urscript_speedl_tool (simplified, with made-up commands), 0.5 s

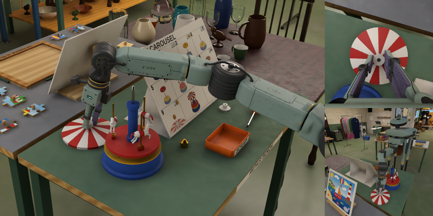R -204 782 1181, -24 97 8, 33 0 94, 27. Base. Camera 835, 2 52 85, 100 -4 0

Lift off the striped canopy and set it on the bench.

speedl(in_tool([0.000, 0.001, 0.003, 0.00, 0.00, 0.00]), a=5)
rq_move(161)
set_base([0.000, 0.000, 0.000])
